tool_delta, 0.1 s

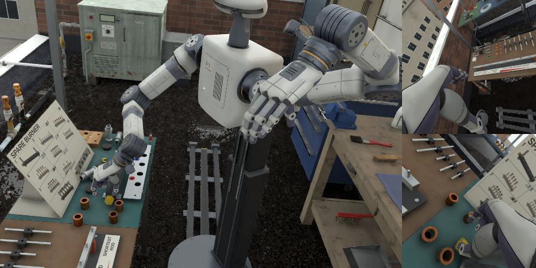R -264 895 1006, 0 100 0, -98 0 -22, 29, tips 14 17 124, 15 77 125, 7 43 74, -10 41 66, -21 39 59. L 171 338 613, 0 100 0, 87 0 49, 96, tips 15 12 123, 21 -106 124, 4 -106 125, -13 -107 122, -28 -104 102. Base. Camera 1832, 5 52 86, 99 -10 0

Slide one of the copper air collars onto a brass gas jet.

R505467517500500491499t500500500i500500500m500500500r500500499l500500500 L500500500 B500500500
